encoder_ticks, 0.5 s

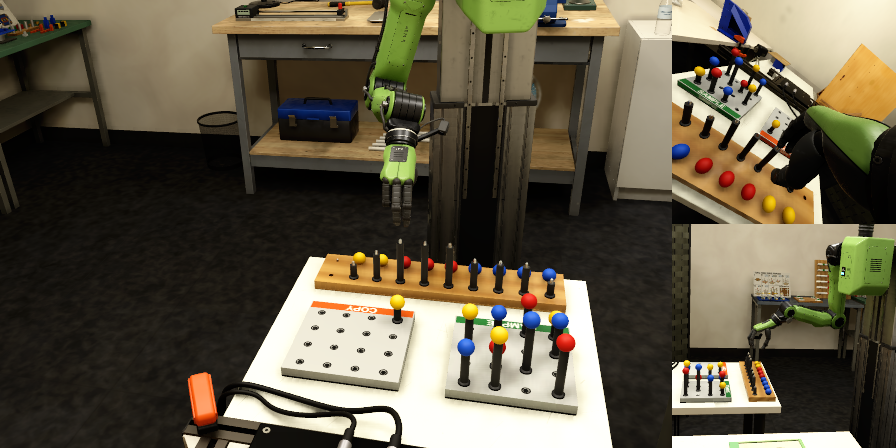R joints -16 15 122 -62 21, 424 -234 148, 16 -3 -99, 97 -18 16, 32, tips 15 23 124, 23 71 126, 7 71 125, -10 40 66. Torso joints 794. Camera 1575 -295 742, -88 -6 -47, -4 100 -5
1871,2220,3441,1344,2282,32,15,23,124,23,71,126,7,71,125,-10,40,66,794

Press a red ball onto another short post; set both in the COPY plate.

1842,2223,3465,1346,2285,32,15,22,124,23,71,126,7,70,125,-10,40,66,794
